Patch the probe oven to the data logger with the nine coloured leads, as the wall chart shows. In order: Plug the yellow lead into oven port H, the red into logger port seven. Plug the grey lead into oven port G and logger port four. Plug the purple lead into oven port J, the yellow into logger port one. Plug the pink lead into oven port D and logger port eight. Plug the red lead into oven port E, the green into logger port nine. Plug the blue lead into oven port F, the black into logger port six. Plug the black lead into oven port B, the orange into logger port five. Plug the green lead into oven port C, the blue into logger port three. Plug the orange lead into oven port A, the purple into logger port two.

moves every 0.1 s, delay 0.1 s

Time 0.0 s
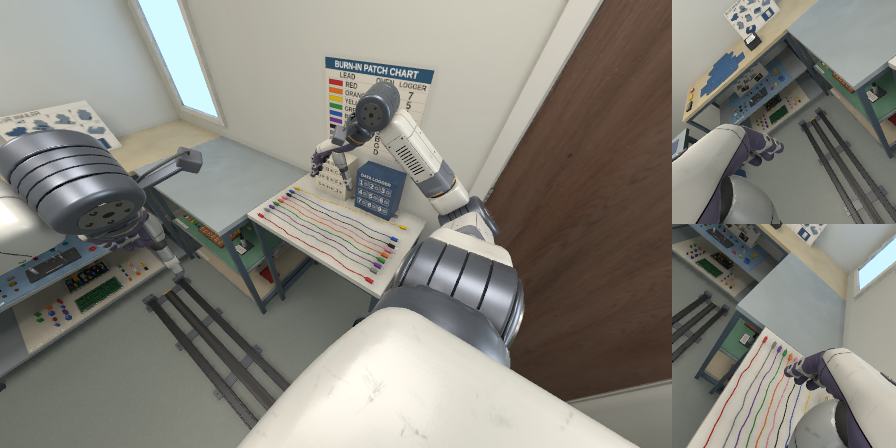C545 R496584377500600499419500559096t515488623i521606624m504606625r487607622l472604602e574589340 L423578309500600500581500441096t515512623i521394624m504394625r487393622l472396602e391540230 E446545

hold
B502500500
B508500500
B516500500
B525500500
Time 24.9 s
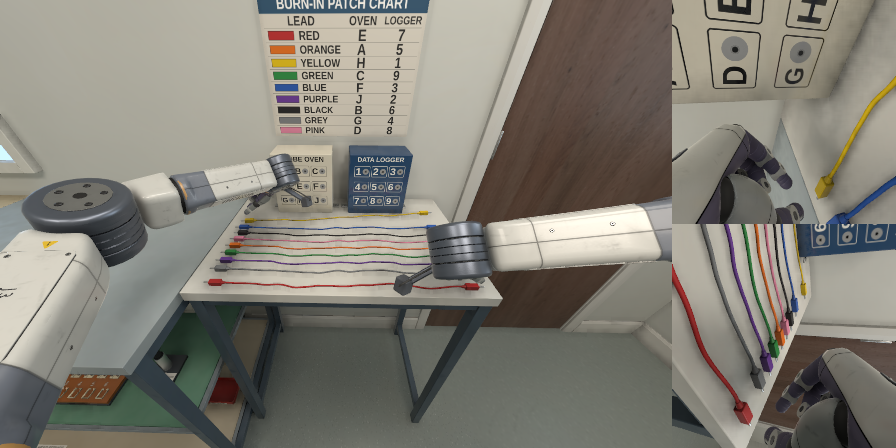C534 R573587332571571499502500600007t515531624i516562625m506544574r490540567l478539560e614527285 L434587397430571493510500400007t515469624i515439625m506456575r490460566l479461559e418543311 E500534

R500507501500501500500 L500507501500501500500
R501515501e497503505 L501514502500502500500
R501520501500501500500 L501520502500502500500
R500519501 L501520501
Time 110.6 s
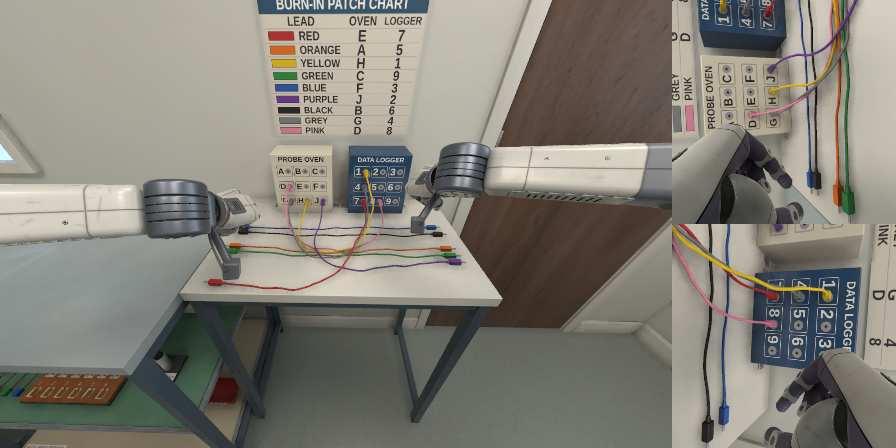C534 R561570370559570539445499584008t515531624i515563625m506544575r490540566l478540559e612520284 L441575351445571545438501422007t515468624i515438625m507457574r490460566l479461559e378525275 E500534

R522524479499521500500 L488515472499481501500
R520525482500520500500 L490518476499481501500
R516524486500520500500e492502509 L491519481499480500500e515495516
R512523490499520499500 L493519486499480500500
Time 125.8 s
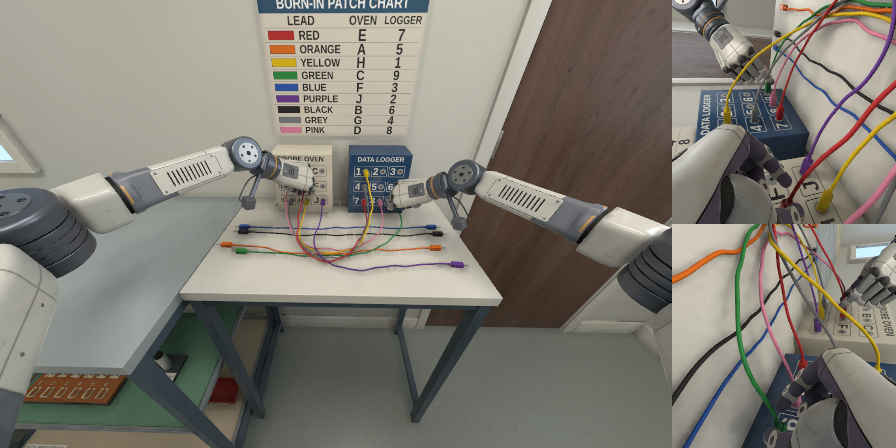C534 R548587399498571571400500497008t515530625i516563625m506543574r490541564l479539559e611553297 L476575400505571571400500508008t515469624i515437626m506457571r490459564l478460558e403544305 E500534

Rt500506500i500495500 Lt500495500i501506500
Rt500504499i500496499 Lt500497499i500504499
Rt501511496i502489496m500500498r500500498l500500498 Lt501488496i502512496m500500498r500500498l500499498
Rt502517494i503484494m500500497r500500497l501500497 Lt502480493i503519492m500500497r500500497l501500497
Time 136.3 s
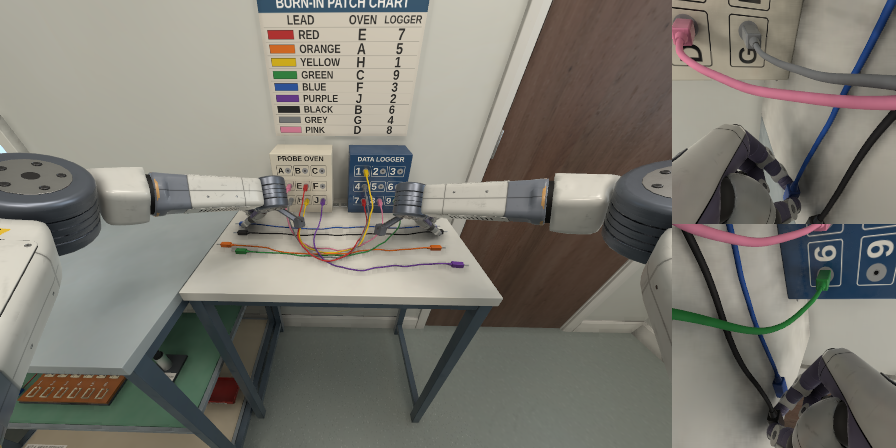C535 R573595381571571498502500600000t514536624i516557626m507544569r490540561l479540556e596534303 L432595389429570501498500400000t515463624i516441625m507456570r490460561l479461555e412534306 E500534

R499469496500482500500t503507498i502491497m500500497r500500497l500501498 L502469489500518500500m500500497r500499497l500500498
R498467496500480500500m500500497r500501498l500501498 L506467487500519500500m500500497l500499498e474481477
R496467497500480500500t501508498m500500497l500501498 L514471489500519499500e480483480
R493468498500481501500m500501498r499501499 L521476492500519499500m500500497r499499498l500499499e488487486
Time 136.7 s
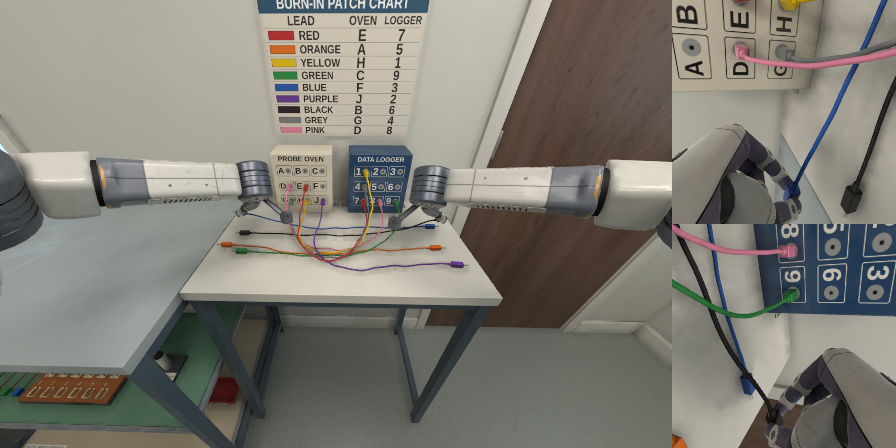C534 R572582380569570515478500598001t516535624i517557626m507544565r491541558l479541553e603529296 L433582386431570518475500403000t515463624i516441625m507456566r490459558l479460553e403527300 E500534

R491468499500481500500 L528481494500520500500m500499498l500499499
R488469500500481500500 L530485496500520500500r500499499
R487470500500480500500r500502499e510491485 L532487497500520500500
R487470501500480501500t501509497 L532487498500519500500
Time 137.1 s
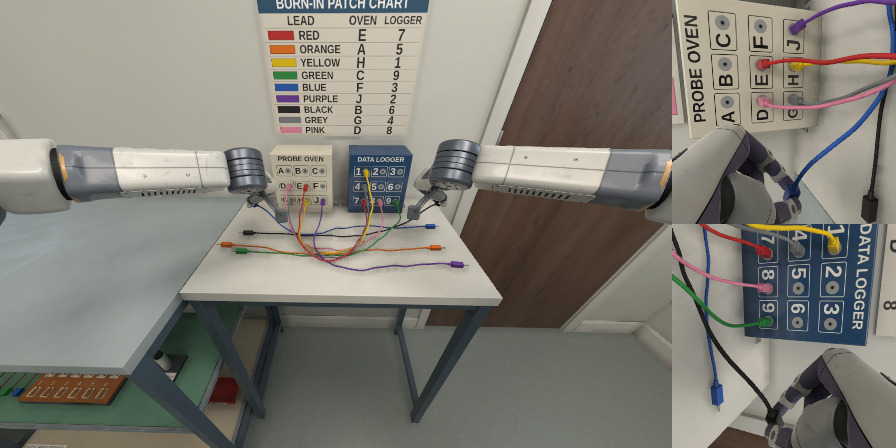C534 R568570380563570533453500588002t516534624i517557626m507545563r490541557l478541552e610526289 L445575384439571536449500414000t515463624i516441625m507455564r490458557l478459552e399524295 E500534

R487469502500481501500t501511496i501489496 L532487498500519500500
R486470503500481500500t501513496i501487495l500501499 L532487498500520500500
R484474506500481500500t502514496i502485495 L532488498499520500500i501508497e501496499
R482479510500480500500t502516495i503483494m500500499 L531489499499519499500t501490497i501510497e503495500
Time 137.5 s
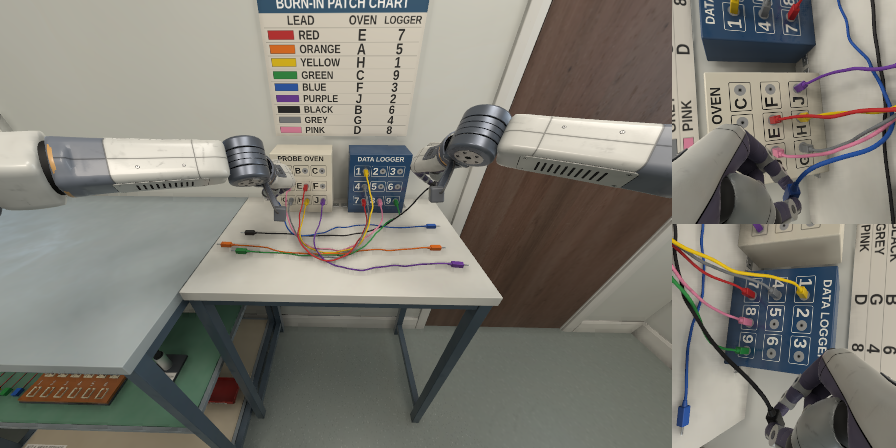C534 R562557382551571549431500572001t516535624i516557626m507545563r490543557l478542551e613523285 L458569384451570551428500431000t515463624i516441625m507455564r490458557l479459552e399523294 E500534

R481486516500480500500t502517494i503482493r500500499 L532491500500519499500t502489496i502512496m500500499r499499499l500499499e505497502
R480495521500481500500i503481492 L532494502500520500500t502487496i502513496
R481504523500481501500 L532499506500520500500t502485495i503515495
R483512522500480500500 L531505510500520499500t502483494i503516493
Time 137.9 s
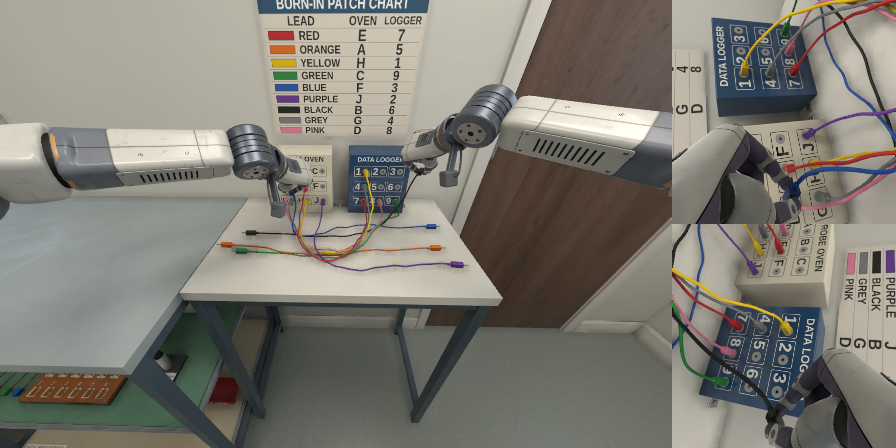C534 R553553389537571560414500552001t516535624i516556626m507545563r490543556l478542551e611524287 L471566385466570562412500452000t515463624i516441625m507455563r490457556l478458551e400522295 E500534

R489521518500480500500 L529511512500520499500i503517493
R494527512500480500500 L527513514500520500500
R500530508500480500500 L523513517500519500500i502516494
R502529506500481500500 L519511520500519500500
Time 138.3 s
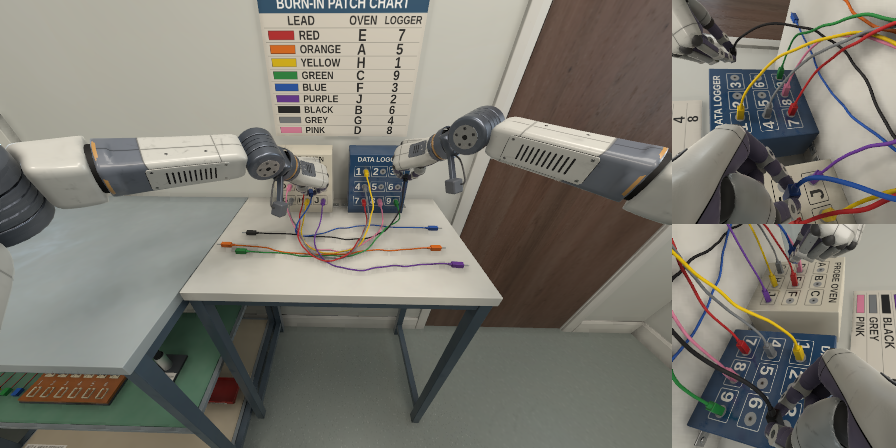C534 R549562396519571568403500526001t516535624i516556626m507545563r490543556l478542551e610532292 L484570390484571569402500478000t514463624i517442625m507455563r490457556l478458551e404527300 E500534

R503526507500481500500 L512509521500519500500
R502522507500480500500t501515495i503484494e498526508 L506508520501520500500
R501516507501485500500t501517494i503482493 L502506517501515500500
R500511505t501516494 L501504513
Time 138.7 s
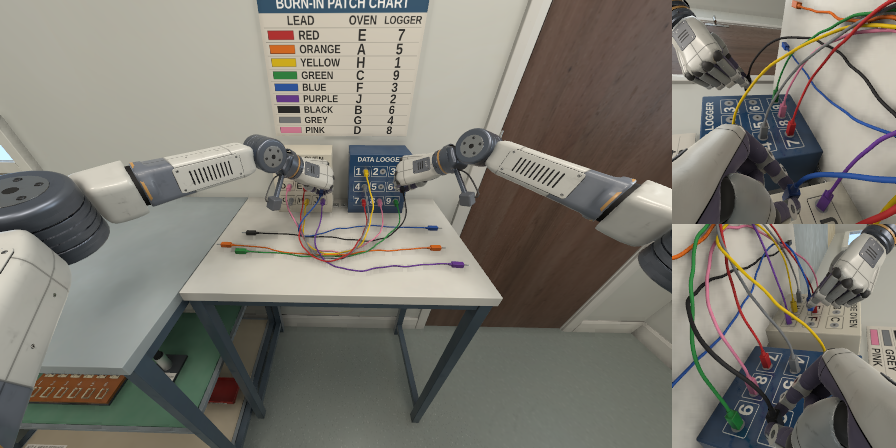C534 R549571398500571570400500500001t516535624i516557626m507545563r490543556l478542551e611544295 L489574398502571570400500504000t514463624i516442625m507455563r490457556l478458551e408539306 E500534

R500506502t500511497i502488496 L502501507t504484494i503515494
Rt500508498i502491497 Lt503489497i501510497
Lt503493498i501507498
Rm500500501 Lt502493498
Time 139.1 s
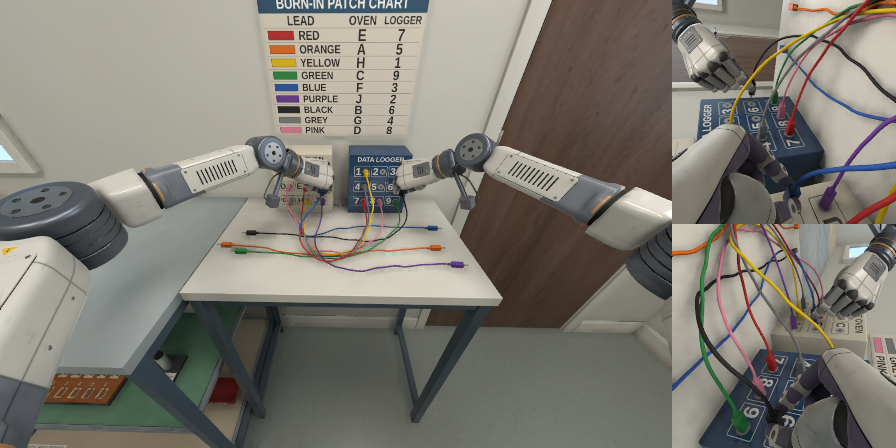C534 R549574400498571571400500497002t516535624i516557626m507545563r490543556l478542551e610547297 L489575401505571571400500507000t515463624i516441625m507455563r490457556l478458551e411543309 E500534

Ri501491497r500500501
Lm500500501
R500500500
hold
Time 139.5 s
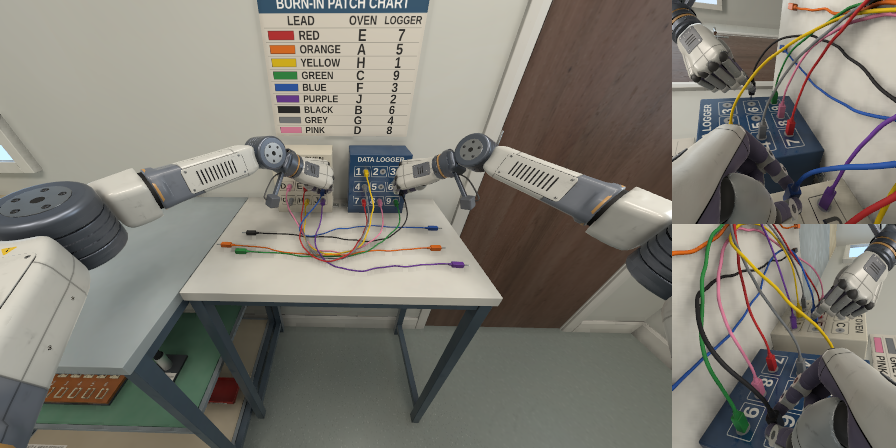C534 R549574399498571571400500497002t515534625i516557626m507545563r490543557l478542551e610547297 L489575401505571571400500507001t516463624i516441625m507455563r489457556l478458551e411543309 E500534

hold
hold
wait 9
R500501503 L498500502
R500502505 L496500504
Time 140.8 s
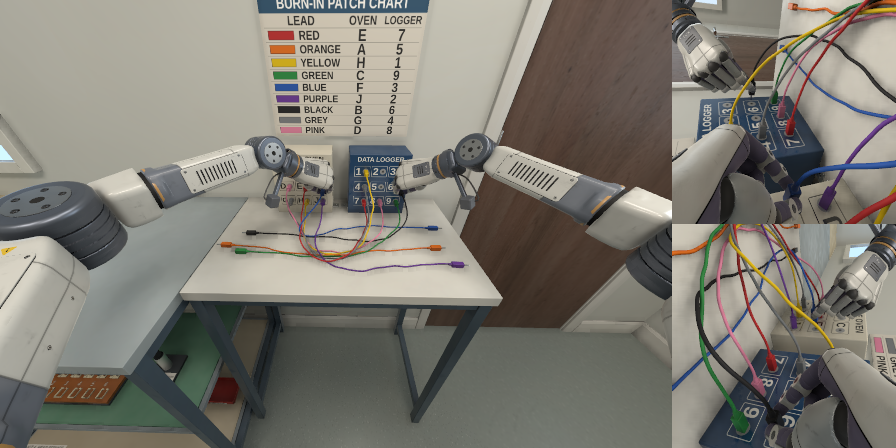C534 R549574400498571571400500497002t515534625i516557626m507545563r490543557l478542551e610547297 L489575401505571571400500507001t516463624i516441625m507455564r490457556l478458551e411543309 E500534

R500502506 L497500506
R500501506 L499500506
R500500505t502510497i501492497l501499501 L501499505e504499501
R500500504 L500499504e504500502
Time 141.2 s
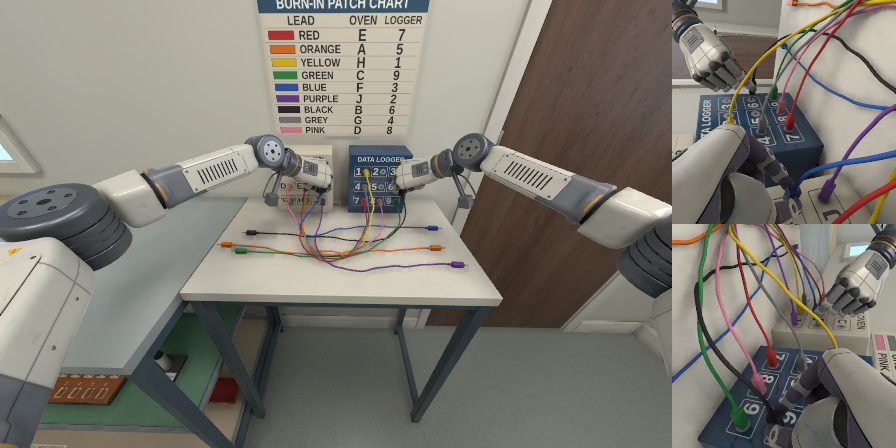C534 R549574402498571571400500497002t515534625i516557626m507545563r490543557l478542551e608547298 L488575403505571571400500507001t516463624i516441625m507455564r490457556l478458551e412544309 E500534

R500500503 L500500503e503499501
R500500503 L500500503e503499501
R500500503 L500500503
R500500502t500509497i502490497 Lt500492497i501509497l500500501
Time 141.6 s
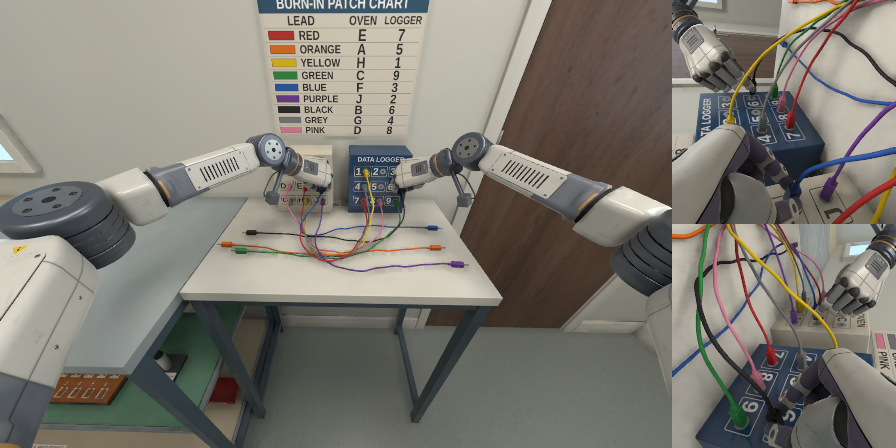C534 R549574403498571571400500497001t517535624i516557626m507545564r490543557l479541552e607548299 L488574404505571571400500507001t516463624i516441625m507455564r490457556l478458551e413544310 E500534

Rt500511496i502488496r500500499l500501499 Lt500490497i501510496
Rt500513496i502486496m500500499 Lt500488496i501512496m500500499
Rt500514495i502485495 Lt501486496i502513496l501500500
Rt500516495i503483494 Lt501484495i502514495
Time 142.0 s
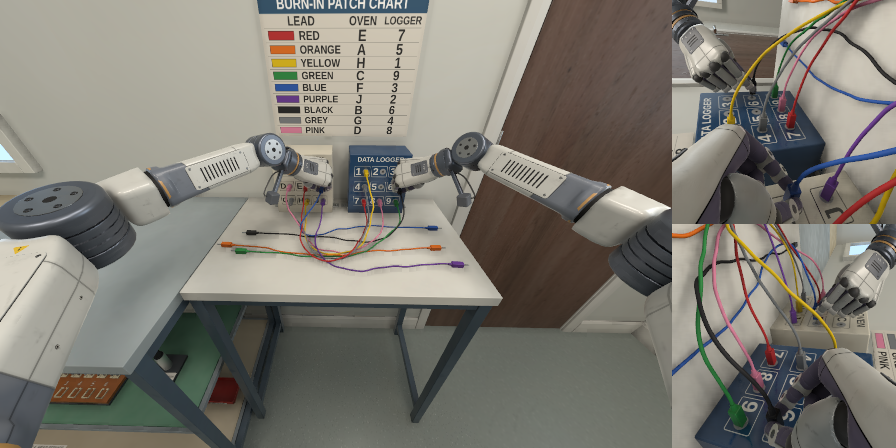C534 R549574403498571571400500497001t517535624i516557626m507545563r490543556l478542551e607548299 L488574404505571571400500507000t516464624i516442625m507455563r489457556l478458552e413544310 E500534

Rt502525490i505474488m500500501l500500501 L500501503t502476490i504523490m500500501
R501500504500499500500t503532485i507467483 L500501504500501499500t503469485i506530484
R501500505t503532484i507466482 L500501505t503468484i506531483
R502501506500499500500t503532484m500500499 L500501506500502500500m500500499
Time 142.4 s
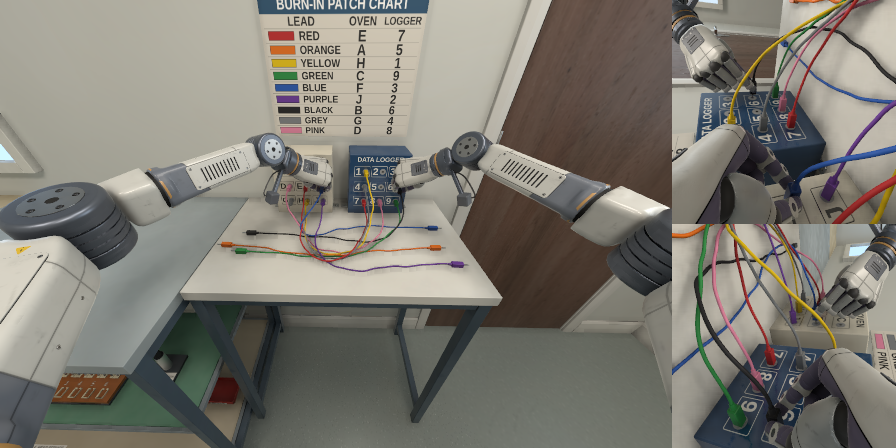C534 R549574404497571571400500496000t517536624i516557626m507545564r490543556l478542551e607548300 L488574405506571571400500508000t516462624i517442625m507455564r489457556l478458551e414544310 E500534

R502502507500499500500i507466481l500500499 L500502507
R503502509500499500500 L500503508500502500500
R502502507500499500500 L499502507
hold
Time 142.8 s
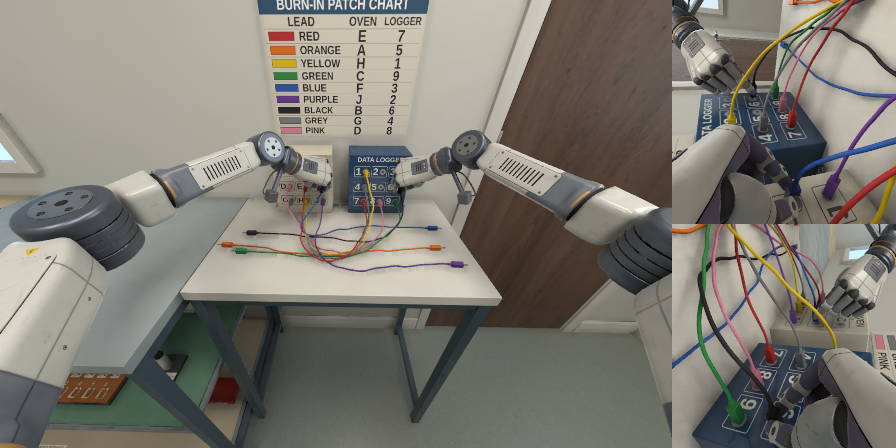C534 R549574405496571570400500494000t517537624i516557626m507545563r490543556l478542551e605549301 L489574406508571570401500510000t517462624i516442625m507455563r489457556l478458551e415546311 E500534

R502503506
hold
hold
R502503504t501524489i505473487 L499503504t501476490i504524489
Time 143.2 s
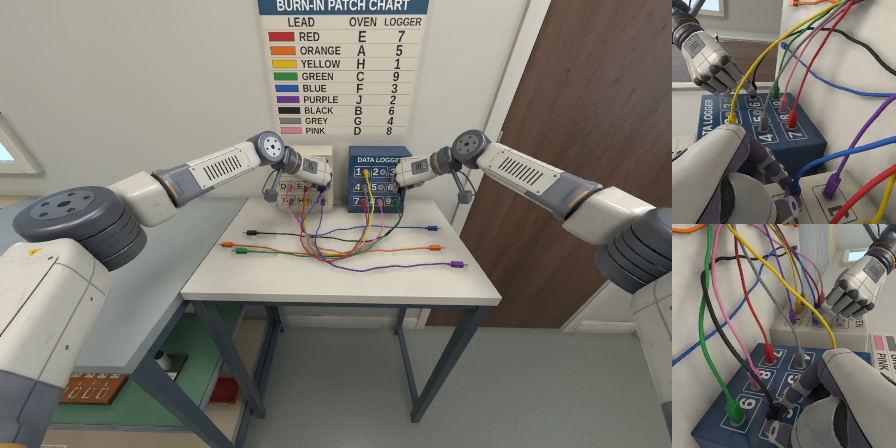C534 R549574405496571571400500494000t517537624i516557626m507545563r490543556l478542551e605549302 L489574406508571570401500511000t517462624i516442625m507455563r489457556l478458551e416546312 E500534

R502503502t500509497i501490497 L500503503t500492497i501509497
R501503499500501500500t500499500i500501500 L500503499500499500500t500501500i499499500
R500503495t500497500i500503500 L501503495t500503500i499497500
R499502492500501500500t501495500i500504500 L502503492500499500500t501504500i500496500
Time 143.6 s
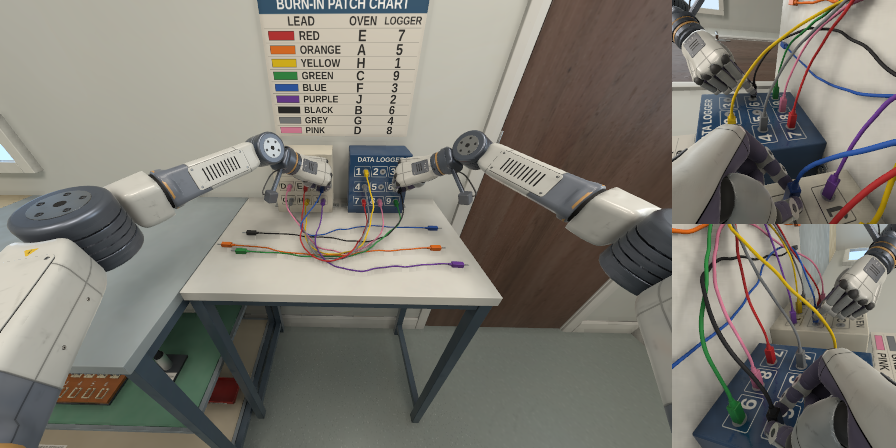C534 R549574404496571571400500494002t517535624i516559627m507545563r490543556l478542551e605549301 L488575405507570571400500510002t516464624i516440625m507455563r489457556l478458551e415546311 E500534

R499501490500502500500t500493500i500506499m500498503r500500503l501498503 L503502489500499500500t501503500
R498500489t498496500i499504499m500499503r500499504l500499503 L502500488500498500500i500499500
R498501490t498499500i499502499m499499507r500498507l501498506e507495494 L501501490i500501500
R499501494500501500500m499500504r500499504l500499504 L501501494t500502500m500500501r500500501l500500501
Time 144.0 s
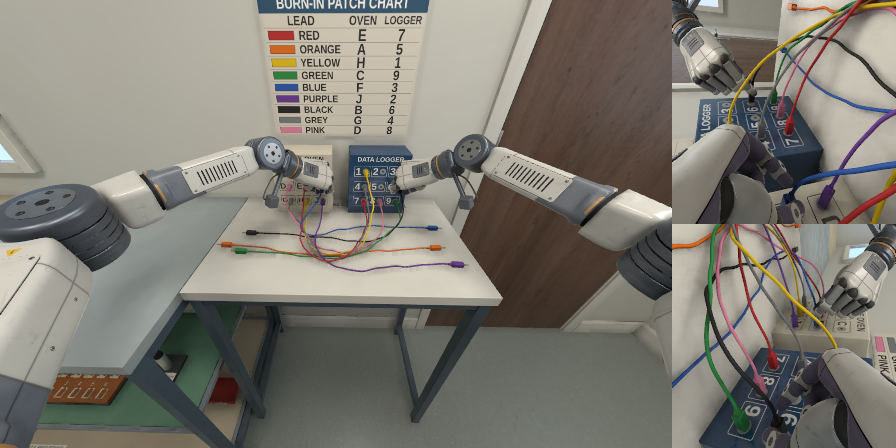C534 R549575400498571571400500496010t516529624i515564626m507544565r490542559l478541553e609548298 L489575401506570571400500508007t517467624i516437625m507455563r489457556l478458551e411544309 E500534

Ri500499500r500500503 Lt499502500i499500500m500501505r500502503l500502503
Rm500500502r500500502l500500502 Lt498502500m500501504r501503504l501503505
Rr500499503 L500500500m499501507r501503505l500501504
Rm500500502r500500502l501500502 Lr500501506l500500503
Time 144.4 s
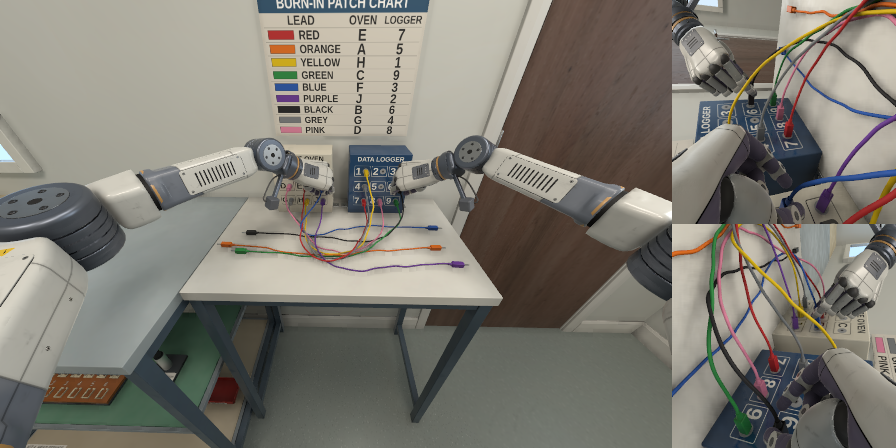C534 R549575399498571571400500497009t516530624i515564626m506543570r490541564l478539558e610547297 L489575400506571571400500508008t516469624i515437625m507456567r490460560l478460555e410544308 E500534

Rm500500502r500500502 Lm500499504r500499504l500500503
Rt499503501i500495500m500500504 Lt500496500i501505500m500500504r500499504l501501503
Lr500500502
Rt500504500i501494500 Lt500496500i501505500
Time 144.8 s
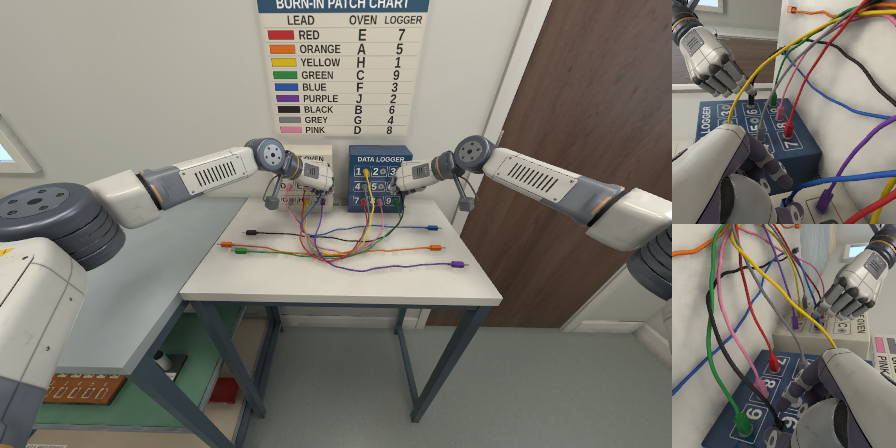C534 R549575399498571571400500497006t515531625i515562626m506543573r490541566l479539559e610547297 L489575400506571571400500508005t515468624i516440626m506456573r490460566l478461559e410544308 E500534

Rt500504500i500497500 Lt500496500i500503500
Rt501509497i501492497m500500499r500500499 Lt500498499i500503499
Rt500503500i500498500m500501500r500499500 Lt501489497i502511496m500500498r500499498l500500498
Rt500506498i501493498m500500499r500500499 Lt501482493i503518492m500500497r500500497l501500497
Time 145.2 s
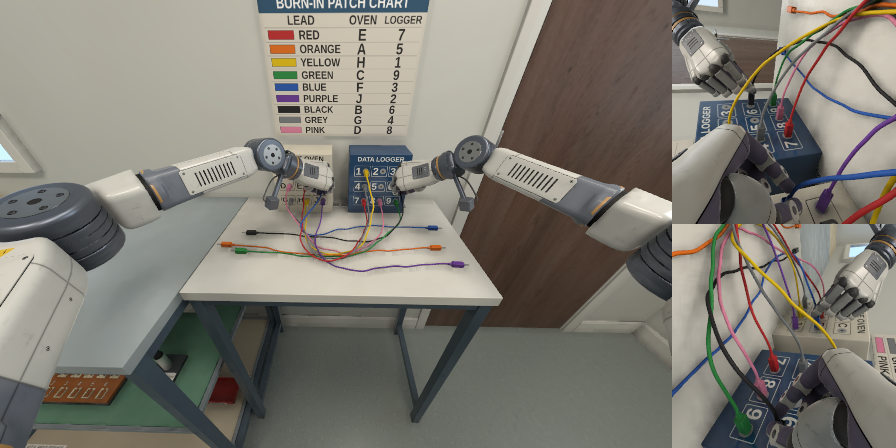C534 R549575399498571571400500497000t515537624i516555625m506543574r490541566l479539559e610547297 L489575400506571571400500508000t516464624i516445625m506457574r490460566l479461559e410544308 E500534

Rt501513496i502486495m500500497r500500497l500500497 Lm500500497r500500497
Rt502516494i503483493 Li503515494m500500497r500500497l501499497
R500500502500499500500t501513495i502487495m500500497r500500497 L500499502m500500497r500500497
R501499504t501510496i502490496m500500497r500500497l501501498 L500499504t501486495i502514495m500500497r500500497l500500498
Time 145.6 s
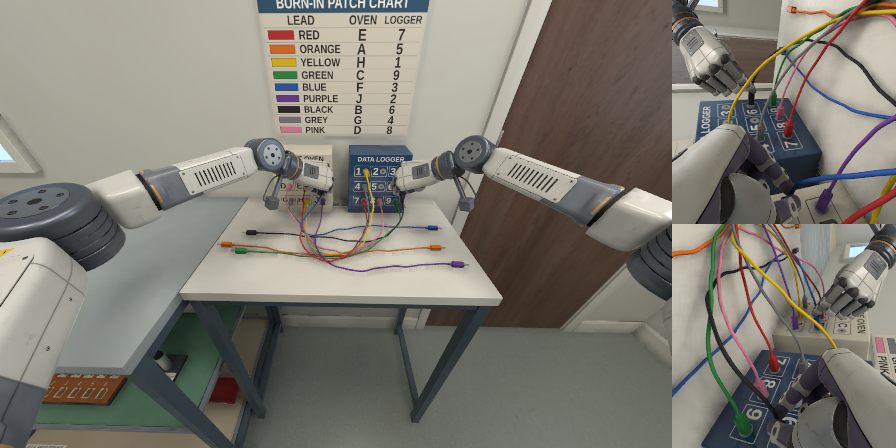C534 R549575399498571571400500497000t515538624i516553625m506544571r490540563l479540557e610547297 L489575400506571571400500508000t516461623i517447624m506456570r490460562l479460556e410544308 E500534

R501499506500499500500t501508497i502492497m500500497l501501498 L500499506500501500500t500487496i501512495m500500497r500500497l500500498
R502500508500499500500t500507498i501493498m500500497r500500497l501501498 L499500508i502513495m500500497l500500498
R501502510m500500497r500500497l500500498 L498501511500501500500t500488496i502511496m500500497r500499497l500499498
R502503512500499500500m500500497l500500498 L498502513500502500500t500490497i501509497m500500497l500499498
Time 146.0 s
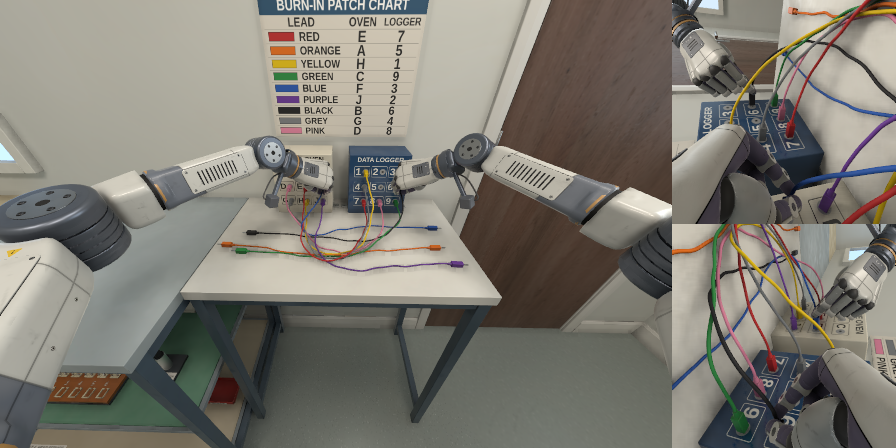C534 R549574401497571571400500495000t517538624i517554625m506544567r491540560l479541554e609548299 L489575402507571570400500509000t516462624i517447625m506456566r490460559l479460553e412545310 E500534

R502503513500498500500m500500497r499501498l500500498 L498503515t499492497i500508497m500499498
R503503514t498505499i501494498m500501498 L498503515501501500500t499494498i501507498m500499498r499499499l500499499
R503504516500499500500t497504499i501495498r499502499 L498503515501501500500t497495499i501506498m500499499
R502505514500499500500t497503499i500496498m500500501r500501500l500500501 L498503514t497495499m500500501r499498500
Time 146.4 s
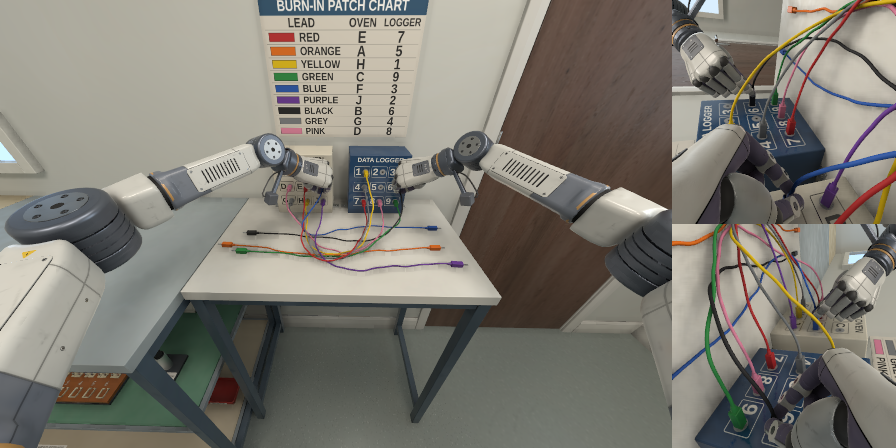C534 R549574403495571570400500493000t518538624i517555625m506544564r490541558l479541552e606549301 L489575404508571570401500512000t519462624i517446625m506455563r490459557l478459551e414546312 E500534

R503505514t496502499i500497499m500499503r500500502l500500502 Lt496496499i500505498r500499501l500500501e506500503
Rt496503499i500495499 L498503513i500504499m500500502
R503505513t497505499i501492498 Lt495497499m500500502r500501502l501501502
Lm500501502l501501502
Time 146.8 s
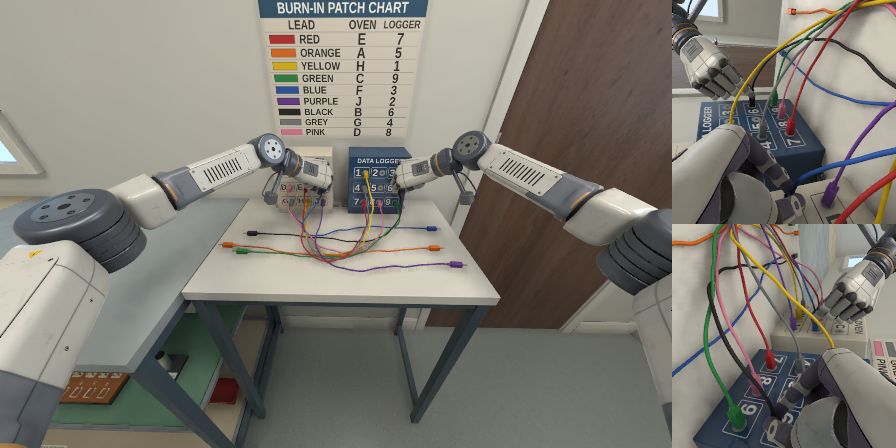C534 R549574404494571570400500491000t519538624i517555626m506544567r490541559l478541554e605549303 L489575405509571570401500513000t520462624i517445625m506455565r490458558l478459552e415547313 E500534

Li500504499m500501502r500501502
R503504510i500493498m500501499r500501499l500500499 L499502510t495498499i500502499m500501502r500500502l500501502
R501502503t496503499i500495498 L500501504t495499500m500500503r500500502l500501502
R500501500t496502499i500496498m500500501r500500501l501500500 L501500501m500500503r500500502l500501502
Ri500497499l501500502 L501500500t495496499i500504499
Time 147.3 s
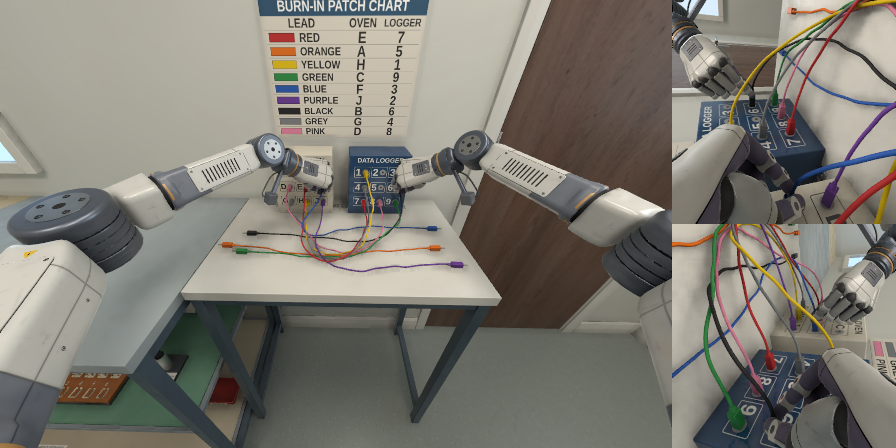C534 R549574403494571570400500492000t519538624i516555625m506545566r490542559l478541553e606549301 L489575404509571570401500512000t519463624i517445625m506456569r490459561l478460555e414547311 E500534

Rt497501500m500499503r500499502l501499502 Lt496495498i500505498m500500499r500500499l501499500
Rt498504499i501495499 Li501505499l501499499
Rm500500501 Lt497496499i501503499
R501500502t498503499i501496499
Rt497501499i500499499m500500501r500500501l500500501 Lt497498499i500500499m500500501r500500501l500500501
Rt497497500i499504500m500500503r500499503l500500502 Lt497502500i499496500m500500504r500500502l500500502
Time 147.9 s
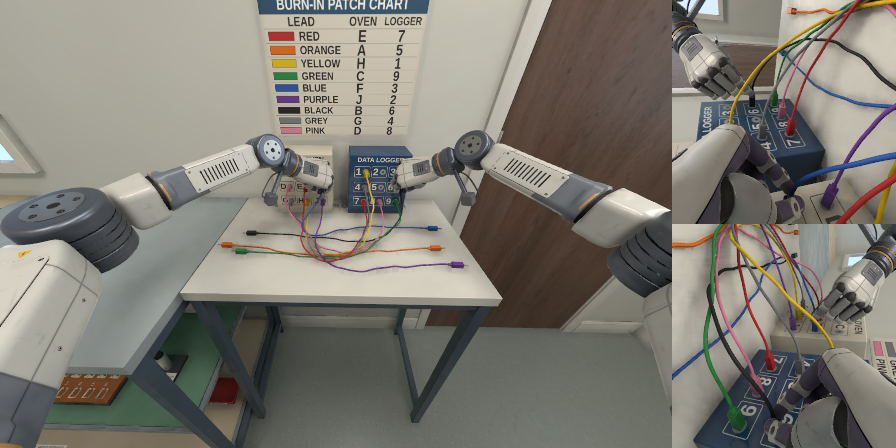C534 R549574402495571570400500492000t518538624i516555626m506544569r490541561l479540555e607549300 L490575403509571570401500512000t519464624i517446625m507456568r490459561l479460555e413546310 E500534

Rt497494500i499507500m500500502r500499505 Lt497505500i499493500m500500505r500499503
Rt497494501i499507500m500500502r500499503l500500502 Lt497505500i499493500m500501503r500500502l500500502
Rt498495500i499506500m500500502r500500502l500500502 Lt496504500m500500502r500500502l500500502
Rt499498500i499502500m500500502 Lt497502500
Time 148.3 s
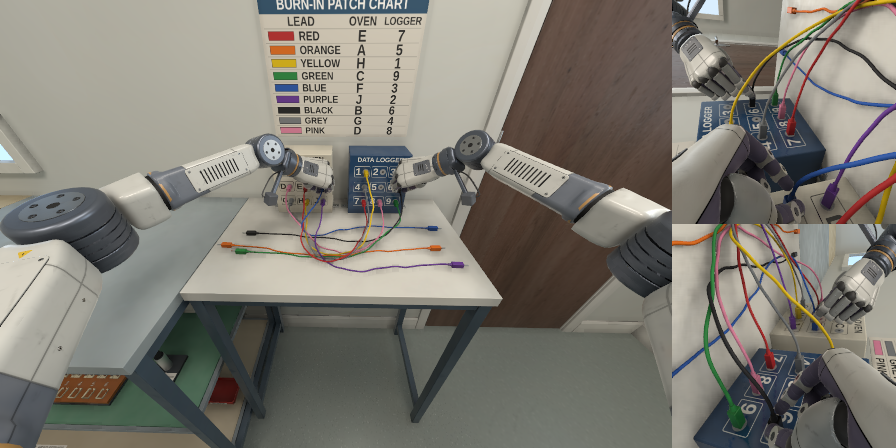C534 R549574402495571570400500492004t515533624i516561625m506544572r490540565l479540557e607549299 L490575403509571570401500512005t517468624i516440625m507457573r490458563l479460557e413546310 E500534

Rm500500502 L500500500r500501501
R500499499i500499500l500500501 L500499499t500499500r500501501l500501501
R500495496t500501500 L499495495t501499500
R501490492500501500500 L497490491500499500500r500501501
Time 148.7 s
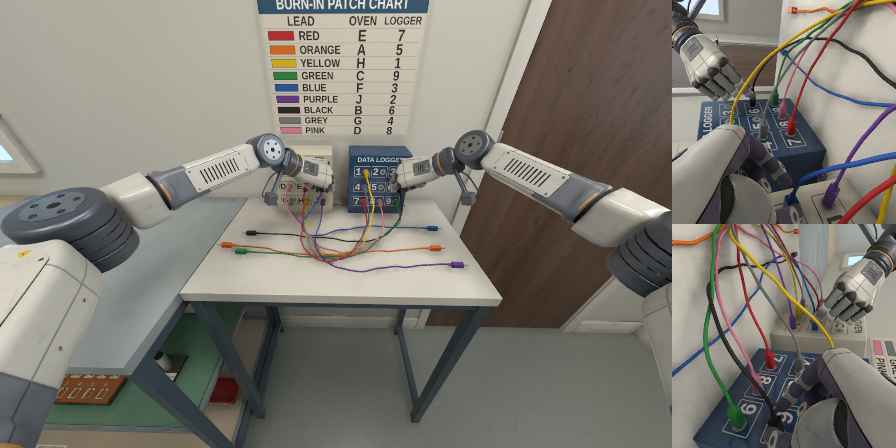C534 R549573402495571570400500492007t515531624i515562626m507544574r490540566l478540559e607549299 L490575403509571570401500512008t514469624i516438625m507456574r490459565l478461559e413546310 E500534

R501484488500508500500 L496485486500493500500l501500500e488477490
R501480486500515500500e512476485 L495483482500486500500
R500476486500519500500e510469483 L490483480500481500500
R501473486500519500500e506468485 L485486480500480500500
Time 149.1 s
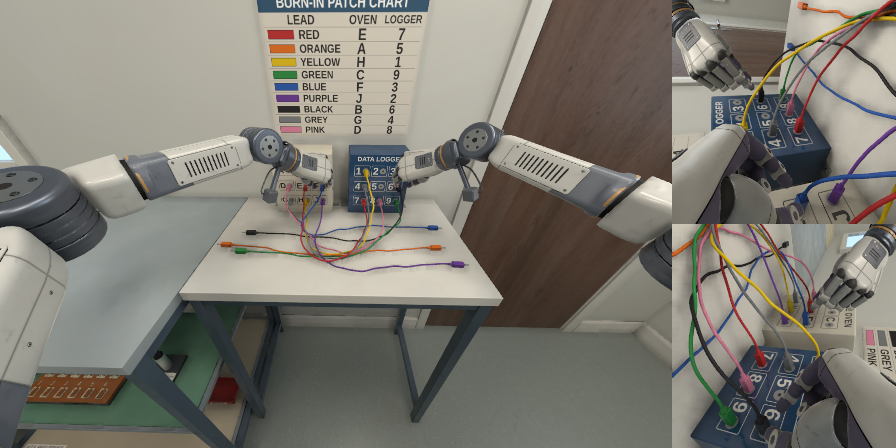C534 R550567398504571570400500506006t515532624i515562625m507544574r490540566l478540559e610543295 L487569397500570571400500499007t515469624i516438625m507456574r490460566l479461559e409537306 E500534

R501473487500519500500e502467486 L478492484500480500500
R504476487500520500500 L475497488499480500500
R506486483500520500500 L472501491499480499500
R508498480500520500500 L472503492500480499500
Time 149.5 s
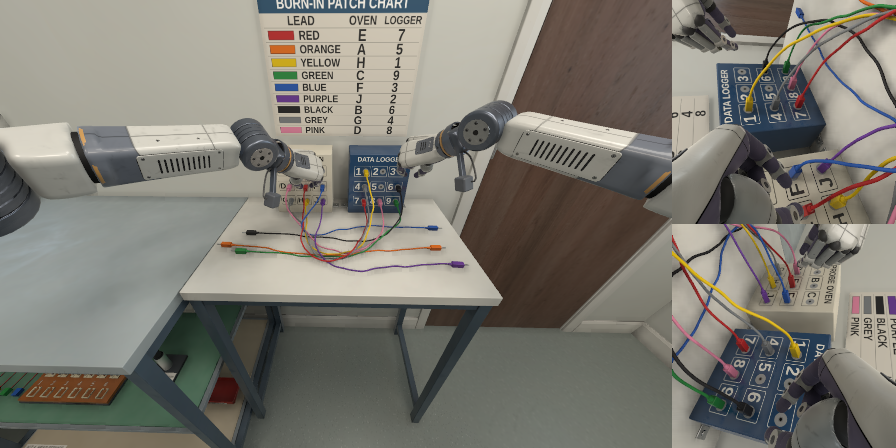C534 R552557392523571567405500532006t515532624i515562625m507544574r490540566l478540559e612530290 L478566391480570568404500472007t515469624i516438625m507456574r490460566l479461559e405523299 E500534

R509510479500520500500 L472505492500480500500
R509516480500520500500 L472505493499479500500
R508520481500520500500 L472505494499479500500
R508520482500520500500e499495498 L472505494500480500500
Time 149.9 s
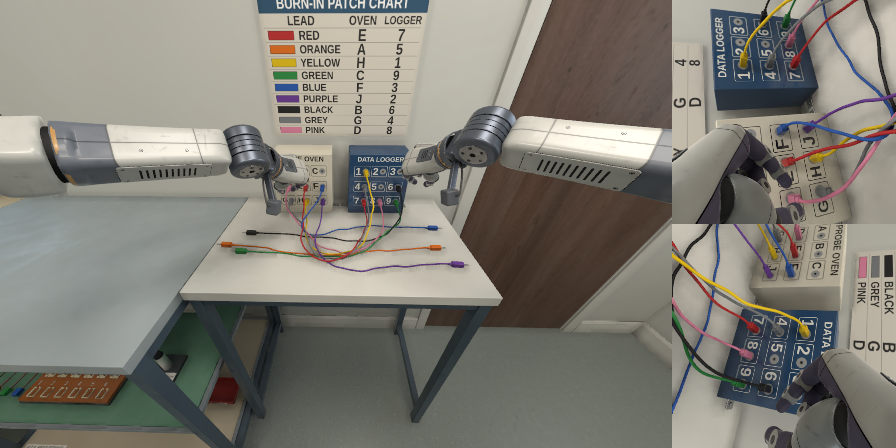C534 R556561383540570558418500557006t515532624i515562625m507544574r490540566l478540559e614525285 L466568388463571560416500446007t515469624i516438625m507456574r490460566l479461559e402519294 E500534

R508521482500520500500e497495500 L472505494500480500500
R507520482500520500500e495496503 L471505494500480500500
R507520482500520501500e494498505 L471508494500480501500
R508521483499520500500 L474511495500480501500
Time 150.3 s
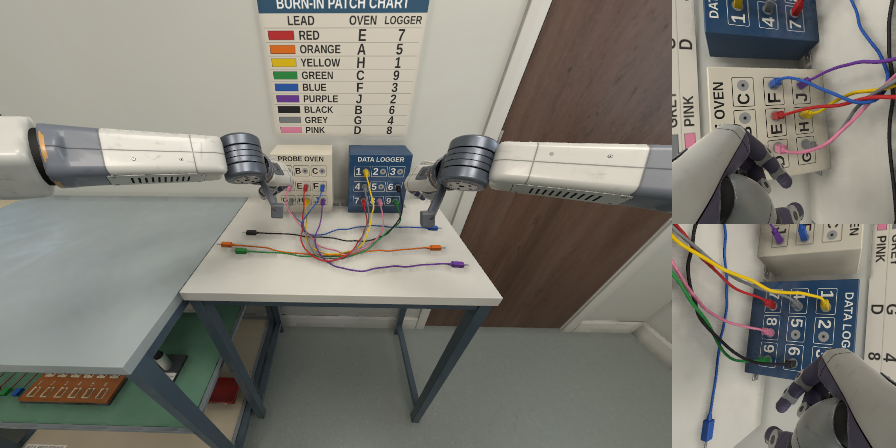C534 R560569376555570545436500577006t515532624i515562625m507544574r490540566l478540559e613523284 L453570385448571548433501426007t515469624i516438625m507456574r490460566l479461559e400518293 E500534

R508522484499520500500 L477517495499480500500
R507523485500520500500 L481522497499480500500
R506523487500520500500 L485525498500480500500
R505522490500520500500 L490525499500480501500e519505515
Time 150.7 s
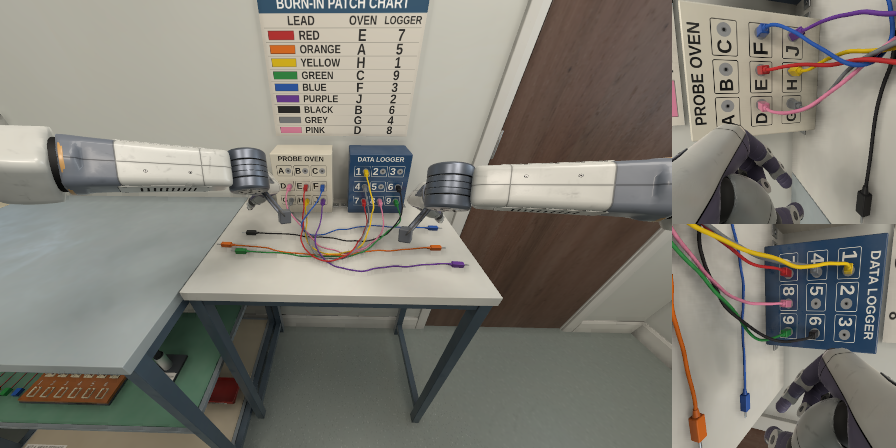C534 R563578368564571529460500591006t515532624i515562625m507544574r490540566l478540559e610524288 L444577382437571531456500410007t515469624i516438625m507456574r490460566l479461559e401519294 E500534

R504519494500520499500 L493522500500480501500e522505516
R503517496500520499500 L495518501500480501500e523506516
R501514497499519500500 L496514501500480500500e523507515
R501510498500518500500 L497511502500482500500
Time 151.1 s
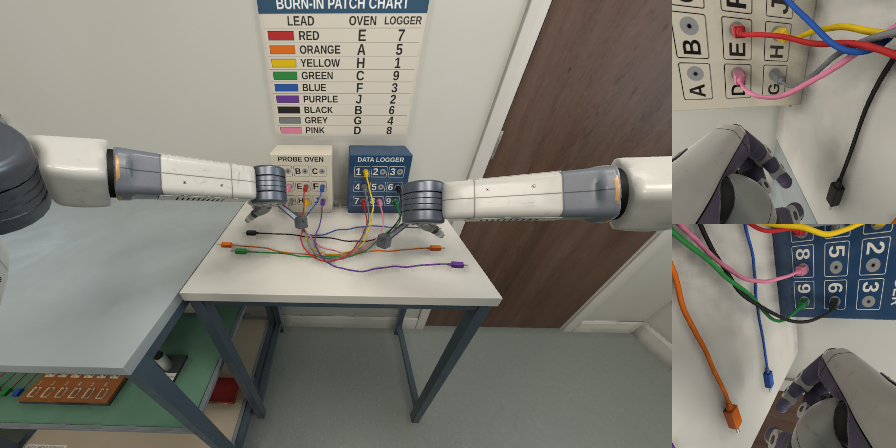C534 R565585365570570510486500599006t515532624i515562625m507544574r490540566l478540559e603525294 L441585382430571512483500402007t515469624i516438625m507456574r490460566l479461559e409522300 E500534

R500505499500512500500 L499506501500488500500
hold
hold
hold
